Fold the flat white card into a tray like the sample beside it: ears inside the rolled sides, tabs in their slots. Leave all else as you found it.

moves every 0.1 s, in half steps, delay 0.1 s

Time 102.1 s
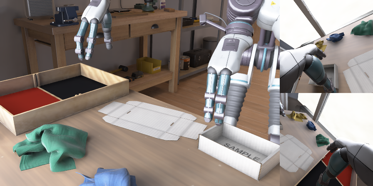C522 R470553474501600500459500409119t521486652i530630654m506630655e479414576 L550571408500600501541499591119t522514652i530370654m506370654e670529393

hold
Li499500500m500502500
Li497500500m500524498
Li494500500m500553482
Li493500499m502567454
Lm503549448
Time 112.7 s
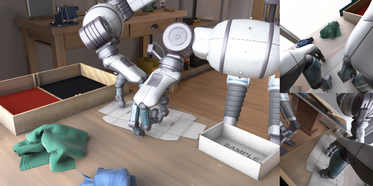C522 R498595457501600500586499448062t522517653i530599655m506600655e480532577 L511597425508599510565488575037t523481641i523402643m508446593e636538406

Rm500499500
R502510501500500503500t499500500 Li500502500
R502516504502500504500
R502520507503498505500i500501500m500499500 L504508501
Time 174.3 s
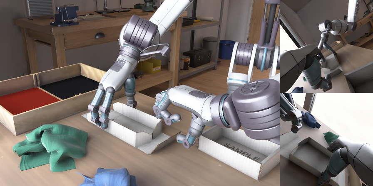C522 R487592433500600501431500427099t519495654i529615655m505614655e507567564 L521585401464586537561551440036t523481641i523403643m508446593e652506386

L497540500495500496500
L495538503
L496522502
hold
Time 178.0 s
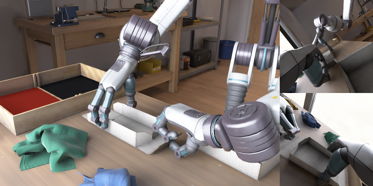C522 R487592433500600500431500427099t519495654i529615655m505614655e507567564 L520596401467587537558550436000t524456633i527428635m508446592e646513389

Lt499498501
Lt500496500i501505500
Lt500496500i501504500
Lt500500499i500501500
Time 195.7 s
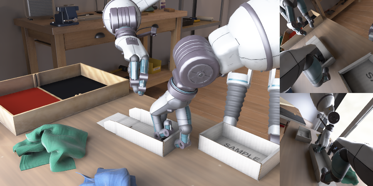C522 R502576438504596471520471406036t523519640i523597642m509554593e487534590 L525599402515597482562477425000t525456633i528431634m508444578e631492389

R513506506491464495500 L515516489
R512504508491464492500 L507520495
R513506506491464492500 L505520497500502497500
R513506503491464492500 Lt501486493i502510495
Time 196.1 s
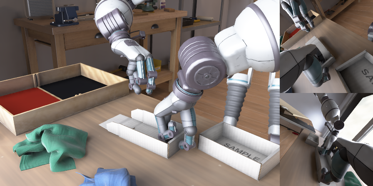C522 R506576440514593467540464415036t523519640i523597642m509554593e481524590 L527599401515597483562477425000t525456633i528431634m508444578e634493388

R514504502492464494500
R512502502494470495500
R506502500497484497500e503516484
R501502498500494497500
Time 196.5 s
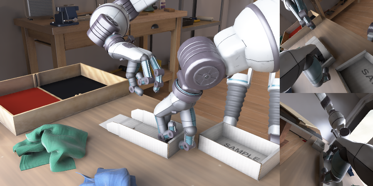C522 R509577441527590466558457431036t523519640i523597642m509554593e484533586 L527599401515597483562477425000t525456633i528431633m508444578e633493388

hold
hold
R501530496498498499500
R501558496495496496500
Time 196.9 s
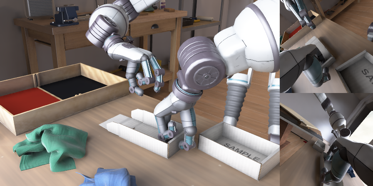C522 R510577441528590466559456432036t523519640i523597642m509554593e484534585 L527599401515597483562477425000t525456633i528431633m508444578e633493388

R504564495495496493500
R500548494494496495500
R495530490
R489516485498498499500
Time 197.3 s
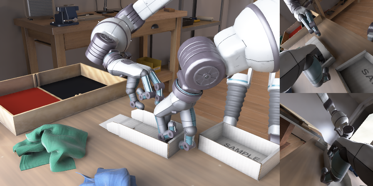C522 R510588440532587464559451436036t523519640i523597642m509554593e491544583 L527599401515597483562477425000t525456633i528431633m508444578e633493388

R479508472e495508472
R471506463e490508460
R477502456500496500500e487510450
R489500457500490500500
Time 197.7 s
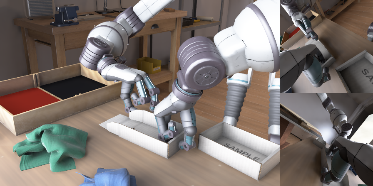C522 R506590434533587463560450437036t523519640i523597642m509554593e491547577 L527599401515597483562477425000t525456633i528431633m508444578e633493388

R506496463495488496500
R519496472492490491500
R528498479489490488500
R528498482489492488500t500501501 L505518497
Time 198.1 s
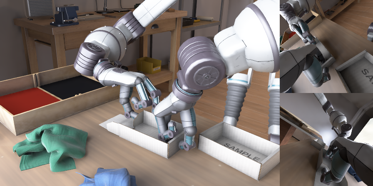C522 R509589427540584463562445444037t523519640i523597642m509554593e491551568 L527599401515597483562477425000t525456633i528431633m508444578e633493388

R524498484491494489500
R520498488492494491500
R499500502501496498500
R473504514509500511500
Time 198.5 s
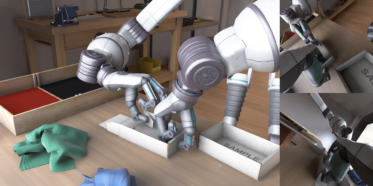C522 R514588425548578460561437451036t522519641i523597642m509554593e496557564 L527599401515597483562477425000t525456633i528431633m508444578e633493388

R453500521514500517500t500501499
R449496520515500516500t500500499e457450508
R441486502511500512500
R435478481
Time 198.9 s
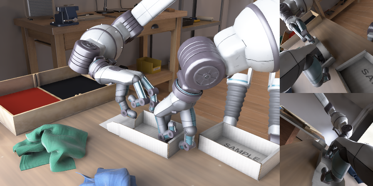C522 R504588429539586467567449446035t523520641i523597642m509554593e489550565 L527599401515597483562477425000t525456633i528431633m508444578e633493388

R434478460
R437484444
R441498434
R448508432
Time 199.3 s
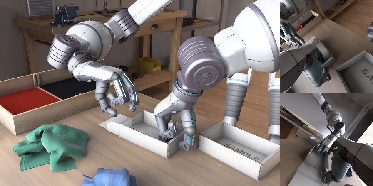C522 R490584420538587468568450446036t523520640i523597642m509554593e485548555 L527599401515597483562477425000t525456633i528431633m508444578e633493388

R469522450e500504442
R494528474e505504473
R509528492e508508497
R517520501e508508509
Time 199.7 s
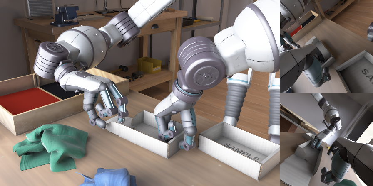C522 R486588411538587469568450445036t523520640i523597642m509554593e485549542 L527599401515597483562477425000t525456633i528431633m508444578e633493388

R525514516e504506529
R531506529
R537502531
R537500521498500499500
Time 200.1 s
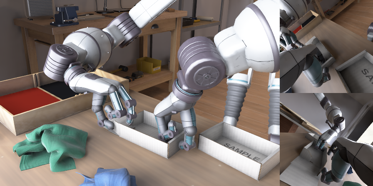C522 R492590416537587468568451445036t522520640i523597642m509554593e486550547 L527599401515597483562477425000t525456633i528431633m508444578e633493388

R534498503495500493500
R531498485493500489500
R528498476492500488500t501500501
R524498475490500487500
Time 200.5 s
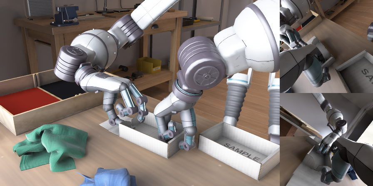C522 R499589416541584465565446447036t522519641i523597642m509554593e489553551 L527599401515597483562477425000t525456633i528431633m508444578e633493388

R521498476489500485500
R513500479491500489500
R497502500500500500500
R479504524510500513500
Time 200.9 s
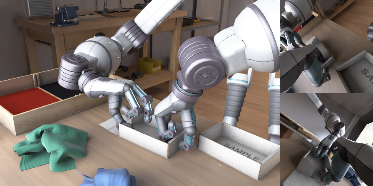C522 R503588412548578460561437451036t523519641i523597642m509554593e493558547 L527599401515597483562477425000t525456633i528431633m508444578e633493388

R471504541517500523500t500500499e459450539
R470506551522500527500
R468506556525500529500
R468508559526500528500t499500500
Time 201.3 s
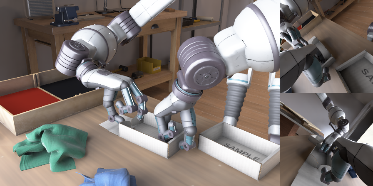C522 R497589420536588469568452445036t523519641i523597642m509554593e486549554 L527599401515597483562477425000t525456633i528431633m508444578e633493388

R465508554523500525500
R467512548520500523500
R468520538517500520500
R471522531514500517500
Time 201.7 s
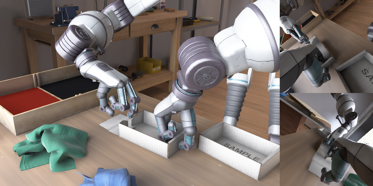C522 R490591432518597484575476438036t523519641i523597642m509554593e479537562 L527599401515597483562477425000t525456633i528431633m508444578e633493388

R482518518509500511500
hold
hold
hold
hold
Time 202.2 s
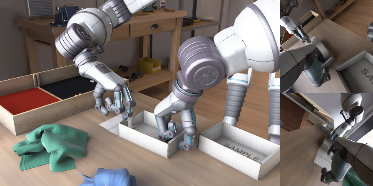C522 R485595437510599491577487437036t523519641i523597642m509554593e477534564 L527599401515597483562477425000t525456633i528431633m508444578e633493388

hold
R500502497
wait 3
R501512496
R504522493
R502524494
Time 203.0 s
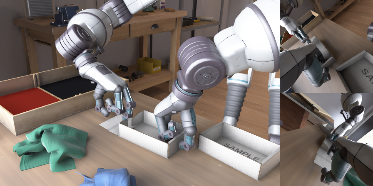C522 R486596437510599491577487437036t523519641i523597642m509554593e477534564 L527599401515597483562477425000t525456633i528431633m508444578e633493388

R500520497
hold
Rt500499501
R500516497
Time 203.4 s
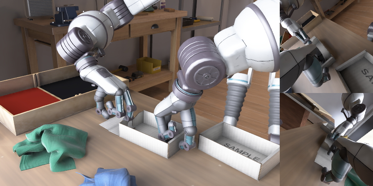C522 R486598436509599491577487437035t523521640i523597642m509554593e478535563 L527599401515597483562477425000t525456633i528431633m508444578e633493388

hold
R501514496t500498502
R504510493t500497502
R509506489
R513506485t500498502
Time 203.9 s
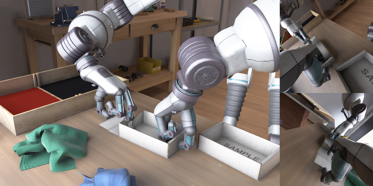C522 R486597436509599491577488437036t523519640i523597642m509554593e478535563 L527599401515597483562477425000t525456633i528431633m508444578e633493388

R516508485
R509508489t500500501
R505506494
R504502495t500503500
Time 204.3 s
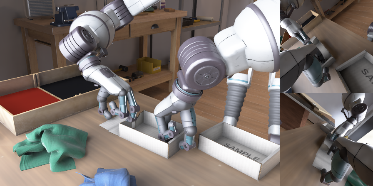C522 R488597434508599491577488437039t523516642i523597642m509554593e478536561 L527599401515597483562477425000t525456633i528431633m508444578e633493388

R504498495
R505494494t500504499
R505490494t500505498
R508486494t500506498e494492498
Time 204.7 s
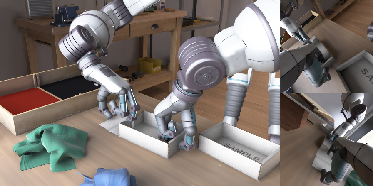C522 R488596434509599491577487437039t523516643i523597642m509554593e478536561 L527599401515597483562477425000t525456633i528432633m508444578e634493388

R511486491500498497500t499507497
R511484491495498493500
R511484491489500485500t499507496
R511484491483500477500t499507496
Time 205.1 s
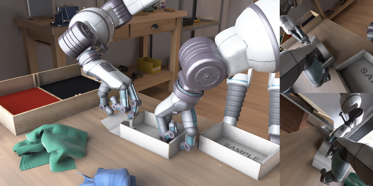C522 R490592433511599489577484438038t524517642i523597642m509554593e477535561 L528599401515597483562477425000t525456633i528432633m508444578e634493388

R511486491478500471500t499507496
R511490491475500468500t499507497
R505496494476500469500t500502499
R485502508481498476500t500498500i500499498
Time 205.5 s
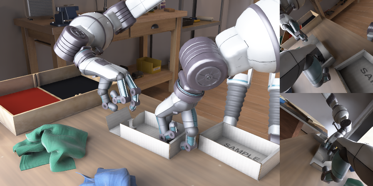C522 R492587432529592474572461442030t522525638i523597642m509554593e481540564 L528599401515597483562478425000t525457633i528432633m508444578e634493388

R468508522489500482500t501496501i501498497
R462522526493500489500t500498501i500499500
R469532521t501504499i501495499m500500497e505504504
R482542509502500501500t501510497i501490498m500499496
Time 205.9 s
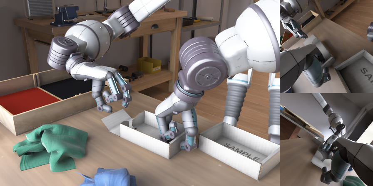C522 R486589436539586467567449446033t523522638i523595641m509554593e485545566 L528599401515597483562477425000t525457633i528432633m508444578e634493388

R494540498t501500498i500500498m500500501
R501528496503500503500t501500496i501501495m500500502
Rt500498501i500502500m500501501
Rt500505499i501493498m500500497
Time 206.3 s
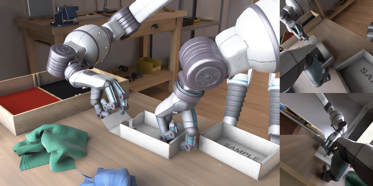C522 R485594436538587468567450445025t524527635i524592638m509554593e486546565 L528599401515597483562477425000t525457633i528432633m508444578e634493388

Rt501511497i502487496m500499496
Rt501513494i502487493m500500496
Rt500493499i499506499m500500503
Rt499487500m500501504
